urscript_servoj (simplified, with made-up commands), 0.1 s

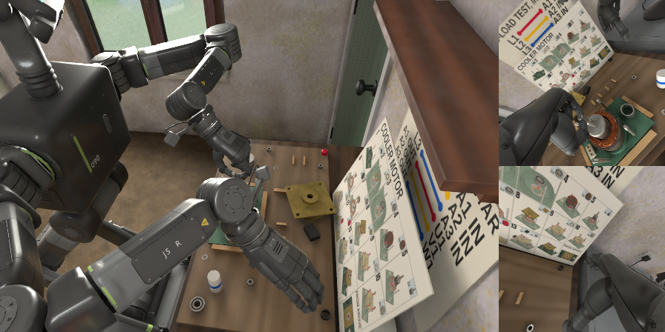R joints 106 48 -98 103 63 -80 77, 550 -245 164, 0 0 -100, 94 -34 0, 96, tips 15 -19 119, 21 113 120, 4 113 121, -12 113 118, -27 105 101. L joints 100 27 -89 125 57 -86 85, 411 8 159, 7 -2 -100, -97 25 -7, 0, tips 18 -35 107, 18 -56 109, 6 -45 63, -10 -43 56, -22 -42 51. Torso joints 289. Base. Camera 546 -530 744, -13 70 -70, 99 15 -3
right: servoj([1.8444, 0.8457, -1.7147, 1.7941, 1.0964, -1.3941, 1.3390])
right: rq_move(0)
right: set_thumb([0.015, -0.019, 0.119])
right: set_index([0.021, 0.113, 0.120])
right: set_middle([0.004, 0.113, 0.121])
right: set_ring([-0.012, 0.113, 0.118])
right: set_little([-0.027, 0.105, 0.101])
left: servoj([1.7381, 0.4758, -1.5535, 2.1845, 0.9892, -1.4940, 1.4881])
left: rq_move(255)
left: set_thumb([0.018, -0.035, 0.107])
left: set_index([0.018, -0.056, 0.109])
left: set_middle([0.006, -0.045, 0.063])
left: set_ring([-0.010, -0.043, 0.056])
left: set_little([-0.022, -0.042, 0.051])
set_torso([0.289])
set_base([0.000, 0.000, 0.0000])

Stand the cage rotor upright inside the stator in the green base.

right: servoj([1.8444, 0.8461, -1.7147, 1.7951, 1.0961, -1.3943, 1.3396])
right: set_middle([0.004, 0.113, 0.122])
right: set_ring([-0.013, 0.113, 0.118])
right: set_little([-0.028, 0.109, 0.099])
left: servoj([1.7084, 0.4751, -1.5742, 2.1898, 0.9474, -1.4859, 1.5003])
left: set_thumb([0.021, -0.059, 0.091])
left: set_index([0.025, -0.033, 0.090])
left: set_middle([0.006, -0.044, 0.063])
set_base([0.000, 0.000, -0.0001])
